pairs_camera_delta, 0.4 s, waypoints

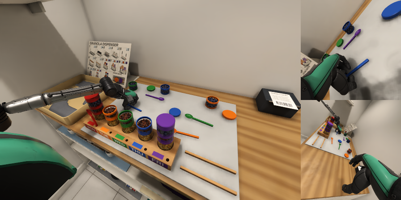R 563 82 202, -11 65 75, -63 -63 45, 69, tips 15 5 124, 24 89 125, 6 89 126, -10 40 66, -21 40 59. L -108 40 666, -5 74 67, -58 53 -62, 10, tips 17 -29 106, 18 -65 108, 6 -43 74, -10 -40 66, -21 -39 60. Base. Head 29 31. Camera 439, -6 -79 -61

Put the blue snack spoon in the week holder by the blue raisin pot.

R: position x=+0 y=+0 z=+0 thumb thumb_x=+0 thumb_y=+0 thumb_z=+0 index index_x=+0 index_y=+0 index_z=+0 middle middle_x=+0 middle_y=+0 middle_z=+0 ring ring_x=+0 ring_y=+0 ring_z=+0 little little_x=+0 little_y=+0 little_z=+0 | L: position x=+0 y=+3 z=+2 rotation rx=-0.2 ry=-0.4 rz=-0.3 grip=-2 thumb thumb_x=+0 thumb_y=-2 thumb_z=+0 index index_x=+0 index_y=+2 index_z=+0 middle middle_x=+0 middle_y=+0 middle_z=+0 ring ring_x=+0 ring_y=+0 ring_z=-1 little little_x=+0 little_y=+1 little_z=-1 | base forward=+0 left=+0 turn_left=+0.0
